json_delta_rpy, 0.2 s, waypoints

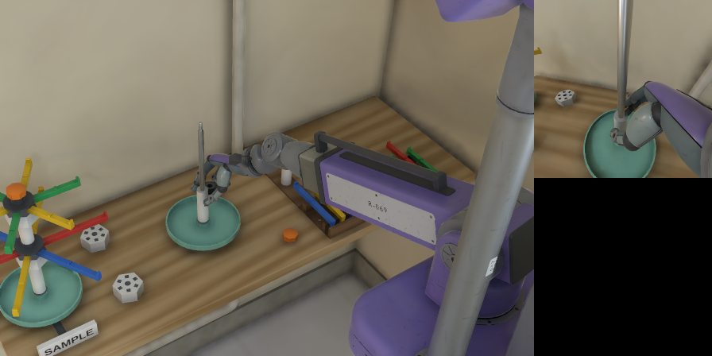R 662 175 108, 4 57 -82, 100 -7 0, 33, tips 15 24 122, 24 71 123, 6 72 123, -9 31 79, -18 32 70. Base. Camera -457 808 1297, 61 -44 -66, -56 -83 3

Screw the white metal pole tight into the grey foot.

{"arm": {"position": {"x": 0.2, "y": 0.0, "z": -0.1}, "grip": 0.29, "thumb": {"thumb_x": 0.0, "thumb_y": 4.0, "thumb_z": 0.0}, "index": {"index_x": 0.0, "index_y": -5.1, "index_z": 0.0}, "middle": {"middle_x": 0.0, "middle_y": -3.5, "middle_z": 0.0}, "ring": {"ring_x": 0.0, "ring_y": -0.1, "ring_z": -0.5}, "little": {"little_x": 0.3, "little_y": 0.1, "little_z": 0.5}}, "base": {"forward": 0.1, "left": -0.1, "turn_left": 0.0}}
